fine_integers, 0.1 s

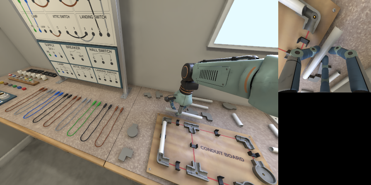R 461 60 49, 0 0 -100, 99 -14 0, 21, tips 0 -21 146, 14 11 145, -14 10 144. Base. Camera 88 224 483, 75 12 -65, 16 -99 0
46082,6011,4873,23691,20629,39,2127,0,-2106,14644,1444,1051,14456,-1367,1008,14450,0,0,0

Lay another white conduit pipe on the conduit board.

43538,1125,5173,23683,20614,-69,663,0,-1255,14339,1084,620,14253,-1065,509,14249,-10,-4,0
